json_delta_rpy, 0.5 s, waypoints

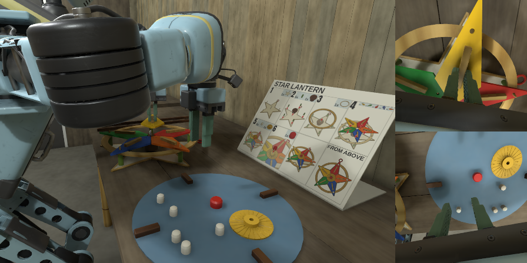R 427 -335 155, 0 -1 -100, 21 -98 1, 38. L 408 102 98, 1 1 -100, 98 -21 1, 11. Base. Camera 214 -819 338, 37 88 -30, 92 -38 3

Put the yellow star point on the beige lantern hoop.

{"right": {"position": {"x": 0.3, "y": 0.6, "z": -0.1}}, "left": {"position": {"x": -7.3, "y": -5.9, "z": -3.0}, "rotation": {"roll": -0.5, "pitch": 0.4, "yaw": -0.5}, "grip": 0.00}, "base": {"forward": -0.1, "left": -0.1, "turn_left": 0.0}}
